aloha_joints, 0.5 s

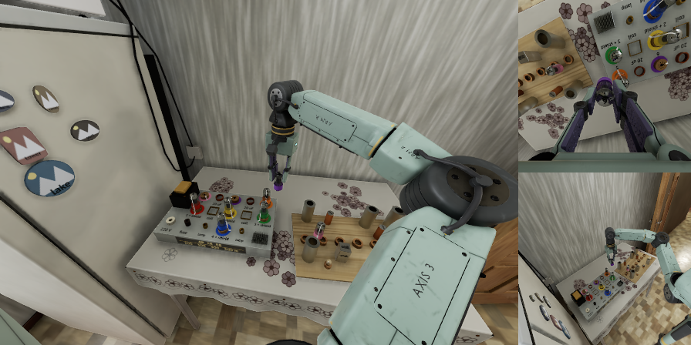R joints 32 114 -76 94 -65 101 -109, 688 162 228, -1 -1 -100, 8 100 -1, 27. Torso joints 571. Base. Head 24 35. Camera 237 35 567, 75 33 -58, 40 -91 0
[0.565, 1.986, -1.335, 1.632, -1.129, 1.769, -1.905, 0.22, 0.571, 0.000, 0.000, 0.000, 0.416, 0.615]

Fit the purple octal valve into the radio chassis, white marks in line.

[0.254, 1.981, -1.424, 1.488, -1.169, 1.739, -1.849, 0.15, 0.570, 0.000, 0.000, 0.000, 0.416, 0.615]
